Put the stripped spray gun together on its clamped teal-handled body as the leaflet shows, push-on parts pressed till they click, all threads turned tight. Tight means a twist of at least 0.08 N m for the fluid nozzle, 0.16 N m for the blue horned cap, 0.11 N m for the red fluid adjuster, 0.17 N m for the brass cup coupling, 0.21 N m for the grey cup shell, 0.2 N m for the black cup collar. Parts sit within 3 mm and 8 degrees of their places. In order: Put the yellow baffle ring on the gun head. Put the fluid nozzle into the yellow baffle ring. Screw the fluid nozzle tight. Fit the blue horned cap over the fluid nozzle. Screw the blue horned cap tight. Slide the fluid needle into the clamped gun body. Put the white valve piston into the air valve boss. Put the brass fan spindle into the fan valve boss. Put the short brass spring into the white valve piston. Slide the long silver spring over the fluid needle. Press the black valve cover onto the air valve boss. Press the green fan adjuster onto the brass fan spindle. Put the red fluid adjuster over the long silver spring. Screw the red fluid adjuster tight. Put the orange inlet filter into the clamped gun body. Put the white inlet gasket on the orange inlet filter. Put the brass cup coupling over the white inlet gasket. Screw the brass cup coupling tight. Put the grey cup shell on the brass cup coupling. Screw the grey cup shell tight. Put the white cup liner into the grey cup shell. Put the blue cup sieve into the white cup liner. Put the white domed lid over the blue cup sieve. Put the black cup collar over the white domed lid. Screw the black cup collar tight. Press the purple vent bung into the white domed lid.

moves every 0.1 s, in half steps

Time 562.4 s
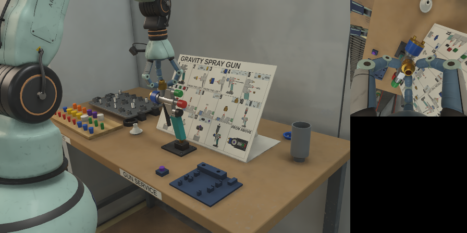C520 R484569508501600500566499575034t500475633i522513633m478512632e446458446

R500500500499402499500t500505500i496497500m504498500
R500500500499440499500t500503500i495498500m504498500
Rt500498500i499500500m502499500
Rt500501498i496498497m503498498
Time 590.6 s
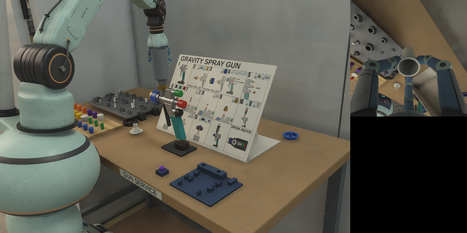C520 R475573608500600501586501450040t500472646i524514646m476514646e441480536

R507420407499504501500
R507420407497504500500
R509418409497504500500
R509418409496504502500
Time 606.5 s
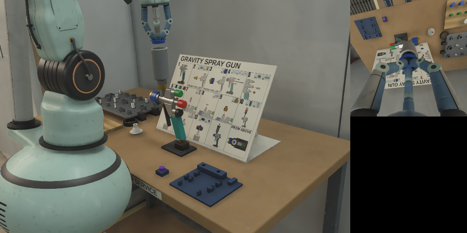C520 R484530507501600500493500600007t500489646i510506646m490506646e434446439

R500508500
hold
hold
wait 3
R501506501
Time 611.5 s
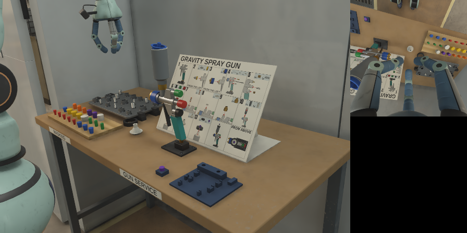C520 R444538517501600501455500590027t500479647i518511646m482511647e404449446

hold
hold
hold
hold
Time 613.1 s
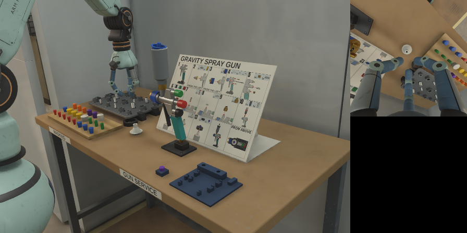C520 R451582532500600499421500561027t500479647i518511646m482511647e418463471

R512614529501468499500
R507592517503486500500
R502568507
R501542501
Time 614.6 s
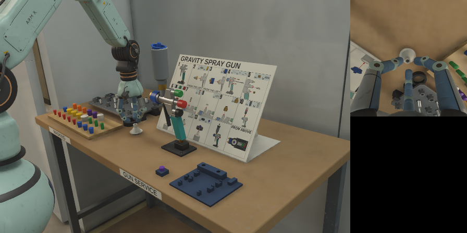C520 R453607535500600500416500554027t500479647i518511646m482511647e426478486

R503534500t500505500i496498500m504497500
R500518500
R500506500t500505500i496498500m505497500
Rt500505500i496497500m505497500
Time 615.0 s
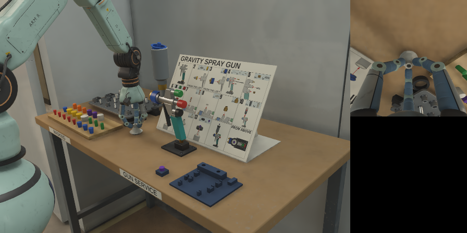C520 R453612535500600500416500554018t500483647i515509646m485508647e428481488

Rt500505500i496497500m505497500
Rt500505500i496497500m505498500
Rt500503499i497498499m504498498
Rt500507496i491495495m510494494
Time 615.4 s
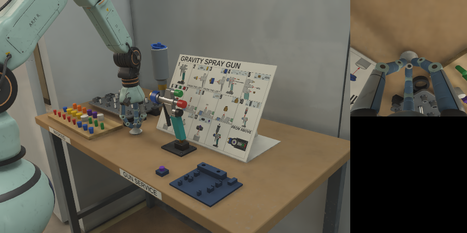C520 R453612535500600500416500554012t500487647i513507647m488507648e428481488

Rt500512493i485492490m516491489
Rt500513493i484491490m517490489
R500496500
R500482500m516492490
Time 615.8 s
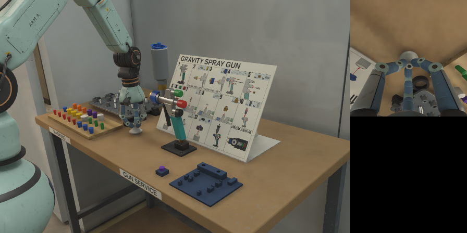C520 R453611535500600500416500554010t500488646i512507646m489505646e428481488

R501462499
R505432494
R508408488t500510495i487491492m514494492
R514392481t500508495i489492493m512496493
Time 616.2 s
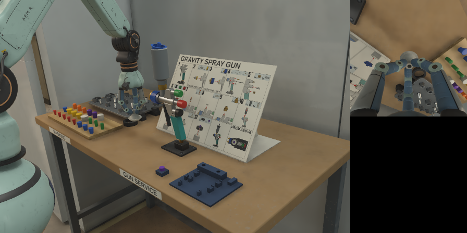C520 R455595534500600500416500554010t500488646i512507646m489505646e424473481

R521388476t500510495i487491492m514495492
R525386474t500511494i486491491m515494491
R526386477t500512494i485490490m516493491
R524384481497496500500
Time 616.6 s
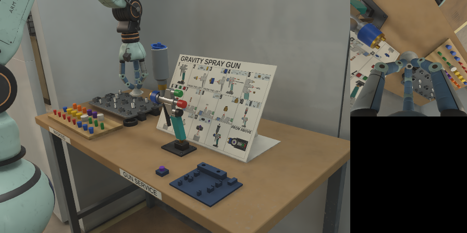C520 R460569528500600500415500553009t500488646i512507646m489505646e419462468

R523384486497494500500
R522384487500494500500
R523386489500496500500
R527384484499494501500
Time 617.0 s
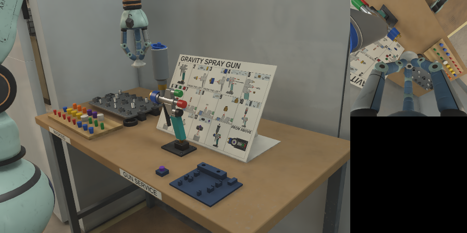C520 R465544525500600500413500550009t500488646i512507646m489505646e415456460

R533390478499494501500
R546400466500494500500
R555414453500492500500
R560442441
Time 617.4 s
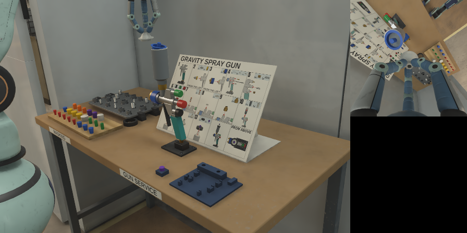C520 R476523517500600501411500545009t500488646i512507646m489505646e415455455

R560472438497496500500m516494491
R545494452499496499500
R527508473
R511514488
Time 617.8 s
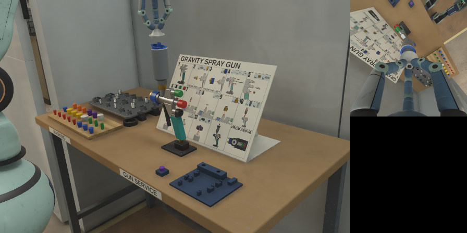C520 R484522508500600501410500544009t500488646i512507646m489505646e417455452

R503514497
R500510500
hold
R500502500
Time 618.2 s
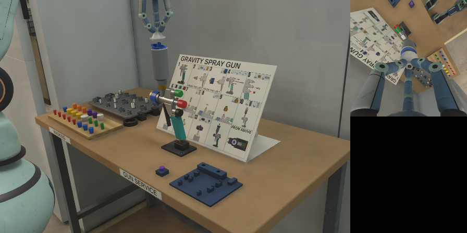C520 R484524508500600500410500544009t500488646i512507646m489505646e417455452

hold
Ri485489490m516495491
hold
hold
R503510503497500500500
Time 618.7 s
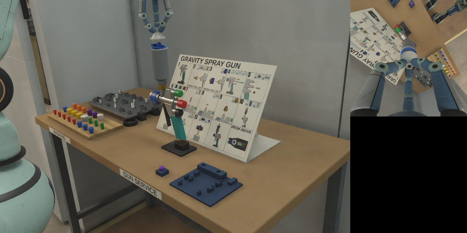C520 R484524508500600500410500544010t500488646i513507646m490506646e417455452

R504518504496500502500
R503522503
R500522500
R499518499i483491490m515493492
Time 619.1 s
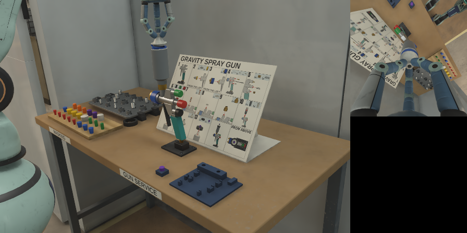C520 R485528508500600498410500544010t500488646i513506646m490507646e419456454

R500512500
R501512499
R500512497
hold
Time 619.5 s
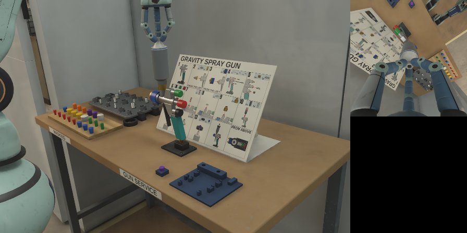C520 R485531508500600498410500544010t500488646i513506646m490507646e419456454

hold
R500502500
hold
Rt500508496i487494493m511494494
R500502500497502500500t500503499i495498498m504498498
Rt500499500i501500500m499501500
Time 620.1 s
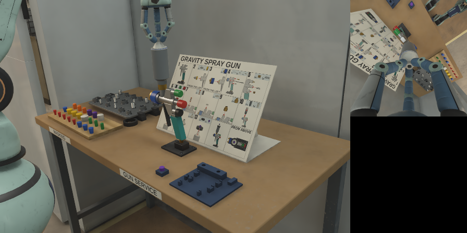C520 R485531508500600497410501544011t500487646i513507646m489507646e419456454

R500502500500502500500t500497500i503501500m497502500
R500502500t500495500i504502500m496503500
Rt500494500i504503500m494503500
Ri502502500
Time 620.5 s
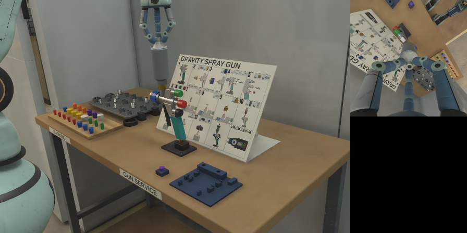C520 R485531508500600498411501545022t500482646i517509646m485510646e419456454

R500496500m497501500
R500482500m499500500
R500468503t500493500i505503500m494503500
R498470514t500482500i515509500m484509500
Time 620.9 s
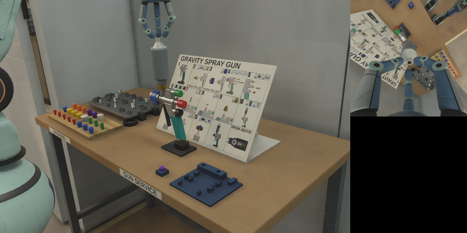C520 R485527508500600498411501545030t500476646i520511646m480512646e419456454

R495482530t500473500i523514500m477513500
R485502559
R475526582
R463558582501492501500
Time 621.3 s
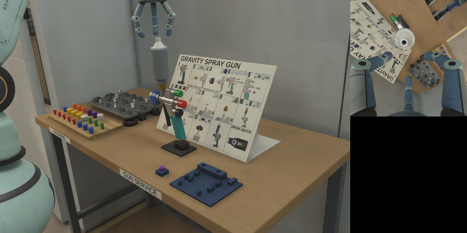C520 R480529522500600497410501544078t500452646i540523646m460523646e421459460

R452584567503484500500m498501500
R447600551503482500500
R446606540503482500500
R447608536503486500500
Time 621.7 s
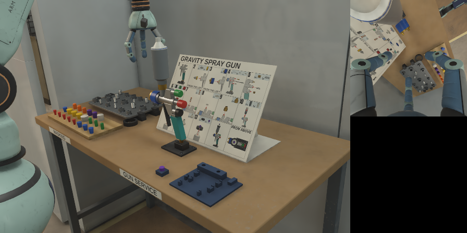C520 R469551533500600498405500532079t500452646i541524646m459524647e420461466

R447610533503490500500
R448614532503494500500
R451612531503496500500
R452612530
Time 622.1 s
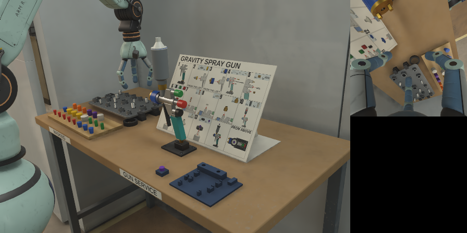C520 R457576540500600499404500527080t500452646i541524646m459524647e421466475

R456614528
R461614527
R466608523
R478592516
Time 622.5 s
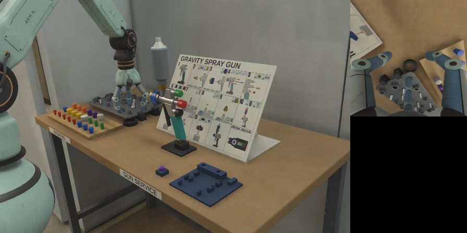C520 R449600545500600499404500527080t500452646i541524646m459524647e423477487

R488568508
R496544502
R500522500
R500510500
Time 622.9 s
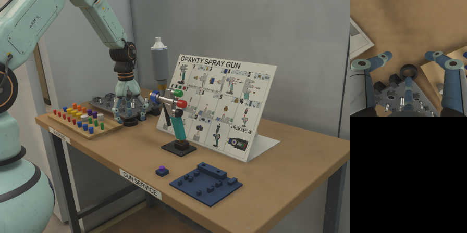C520 R448609546500600500404500527080t500452646i541524646m459524647e424482492

R500504500
R500502500
hold
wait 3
R503518500
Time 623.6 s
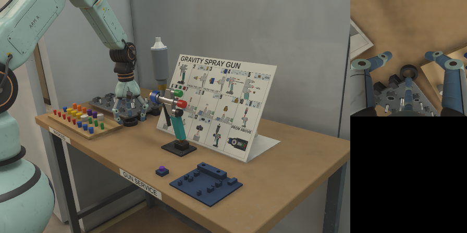C520 R448609546500600500404500527080t500452646i541524646m459524647e424483492

R503534500
R503534500
R501526499
R504516493
